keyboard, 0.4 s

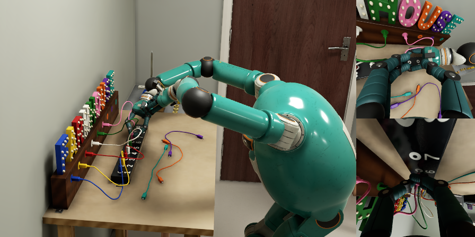R -162 830 1807, -32 67 -67, 95 24 -22, 0, tips 0 -6 144, 12 -4 141, -12 13 149. L -99 697 1784, -67 55 50, 36 -35 86, 22, tips 0 20 145, 12 -19 147, -12 -19 147. Base. Camera 1744, 1 39 92, 100 -3 0

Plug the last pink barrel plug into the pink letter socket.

R> d1 f9 w1
